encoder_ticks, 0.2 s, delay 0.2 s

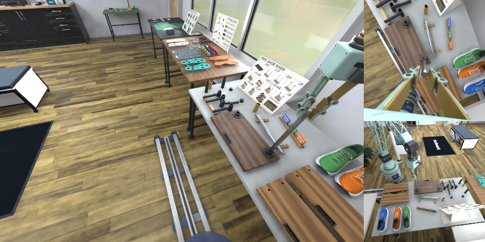R joints -9 16 111 0 53 168, 650 93 356, 0 0 -100, 36 -93 0, 31. Torso joints 23. Base. Head 37 48. Camera 43 258 731, 53 41 -74, 61 -80 0
1950,2232,3310,2046,2649,3957,31,23,0,0,2048,2472,2593

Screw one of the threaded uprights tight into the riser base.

1950,2232,3309,2047,2649,3604,31,23,0,0,2048,2471,2593
